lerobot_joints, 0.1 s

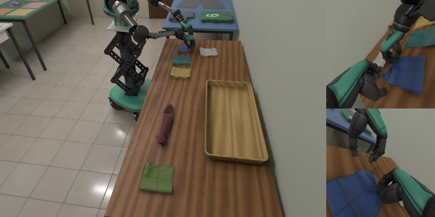R joints 51 36 -71 88 38 -31 24, 559 -43 819, 19 14 -97, 77 59 24, 0, tips 15 44 121, 21 57 124, 4 57 124, -12 54 122, -28 55 109. L joints 47 43 -64 102 37 -41 25, 526 64 862, 17 -12 -98, -80 57 -21, 35, tips 15 -22 124, 21 -72 125, 4 -72 125, -12 -73 122, -28 -75 110. Torso joints 301. Base. Camera 607 -1836 1680, -13 74 -66, 99 14 -3
{"right_j1.pos": 50.7, "right_j2.pos": 36.0, "right_j3.pos": -71.3, "right_j4.pos": 88.0, "right_j5.pos": 37.6, "right_j6.pos": -31.4, "right_j7.pos": 23.5, "right_grip.pos": 0, "right_thumb_x.pos": 15.2, "right_thumb_y.pos": 44.3, "right_thumb_z.pos": 121.1, "right_index_x.pos": 20.6, "right_index_y.pos": 56.9, "right_index_z.pos": 124.5, "right_middle_x.pos": 4.2, "right_middle_y.pos": 57.0, "right_middle_z.pos": 123.9, "right_ring_x.pos": -12.3, "right_ring_y.pos": 53.5, "right_ring_z.pos": 121.6, "right_little_x.pos": -27.8, "right_little_y.pos": 55.4, "right_little_z.pos": 109.1, "left_j1.pos": 46.8, "left_j2.pos": 43.0, "left_j3.pos": -64.3, "left_j4.pos": 102.0, "left_j5.pos": 37.2, "left_j6.pos": -41.3, "left_j7.pos": 25.4, "left_grip.pos": 36, "left_thumb_x.pos": 15.0, "left_thumb_y.pos": -22.1, "left_thumb_z.pos": 124.2, "left_index_x.pos": 21.1, "left_index_y.pos": -72.0, "left_index_z.pos": 125.2, "left_middle_x.pos": 3.8, "left_middle_y.pos": -72.1, "left_middle_z.pos": 125.3, "left_ring_x.pos": -12.5, "left_ring_y.pos": -72.7, "left_ring_z.pos": 122.0, "left_little_x.pos": -27.7, "left_little_y.pos": -74.5, "left_little_z.pos": 109.5, "t1.pos": 300.7, "forward.pos": 0.0, "left.pos": 0.0, "turn_left.pos": 0.0}

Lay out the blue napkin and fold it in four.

{"right_j1.pos": 50.9, "right_j2.pos": 38.5, "right_j3.pos": -70.8, "right_j4.pos": 92.3, "right_j5.pos": 38.3, "right_j6.pos": -34.0, "right_j7.pos": 24.2, "right_grip.pos": 0, "right_thumb_x.pos": 16.6, "right_thumb_y.pos": 51.5, "right_thumb_z.pos": 118.1, "right_index_x.pos": 20.2, "right_index_y.pos": 50.3, "right_index_z.pos": 122.2, "right_middle_x.pos": 4.3, "right_middle_y.pos": 55.8, "right_middle_z.pos": 123.3, "right_ring_x.pos": -12.4, "right_ring_y.pos": 53.9, "right_ring_z.pos": 121.6, "right_little_x.pos": -27.7, "right_little_y.pos": 55.8, "right_little_z.pos": 109.2, "left_j1.pos": 46.8, "left_j2.pos": 43.0, "left_j3.pos": -64.3, "left_j4.pos": 101.9, "left_j5.pos": 37.2, "left_j6.pos": -41.2, "left_j7.pos": 25.4, "left_grip.pos": 37, "left_thumb_x.pos": 14.6, "left_thumb_y.pos": -21.6, "left_thumb_z.pos": 124.3, "left_index_x.pos": 21.1, "left_index_y.pos": -71.6, "left_index_z.pos": 125.2, "left_middle_x.pos": 3.8, "left_middle_y.pos": -71.7, "left_middle_z.pos": 125.3, "left_ring_x.pos": -12.5, "left_ring_y.pos": -72.3, "left_ring_z.pos": 121.9, "left_little_x.pos": -27.7, "left_little_y.pos": -74.2, "left_little_z.pos": 109.5, "t1.pos": 300.7, "forward.pos": 0.0, "left.pos": 0.2, "turn_left.pos": 0.0}
